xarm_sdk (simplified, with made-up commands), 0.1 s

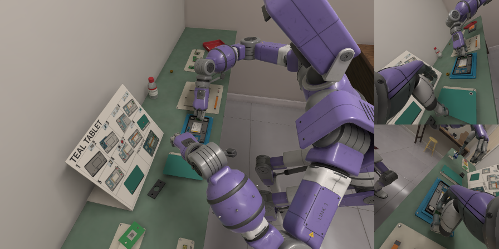R 487 -97 26, 0 -10 -99, 0 99 -10, 6, tips 18 31 106, 18 62 108, 7 43 74, -10 40 66. L 495 199 123, 16 -19 -97, -62 74 -25, 83, tips 15 3 124, 21 -96 125, 4 -96 125, -12 -96 122. Base. Camera 385 618 714, 17 -67 -72, -97 -22 -2
right.set_servo_cartesian([487.3, -97.5, 26.2, -174.1, -0.1, -179.9])
right.set_gripper_position(57)
right.move_thumb(17.9, 31.4, 106.2)
right.move_index(17.9, 62.5, 108.3)
right.move_middle(6.6, 43.3, 73.8)
right.move_ring(-9.7, 40.4, 65.5)
left.set_servo_cartesian([494.5, 199.5, 122.5, -165.7, -0.2, -139.9])
left.set_gripper_position(739)
left.move_thumb(15.2, 2.7, 124.2)
left.move_index(21.5, -95.9, 125.2)
left.move_middle(4.1, -95.6, 125.3)
left.move_ring(-12.5, -96.3, 121.6)
base.move(0.0, 0.0, 0.0)

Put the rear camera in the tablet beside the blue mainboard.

right.set_servo_cartesian([488.3, -105.1, 30.2, -174.5, 0.1, -179.9])
right.move_thumb(17.9, 30.6, 106.2)
right.move_index(17.7, 63.0, 108.0)
right.move_middle(6.6, 44.2, 73.2)
right.move_ring(-9.7, 40.4, 65.7)
left.set_gripper_position(740)
left.move_thumb(14.5, 3.2, 124.2)
left.move_index(21.0, -95.5, 125.5)
left.move_middle(4.1, -95.7, 125.3)
left.move_ring(-12.5, -96.7, 121.6)
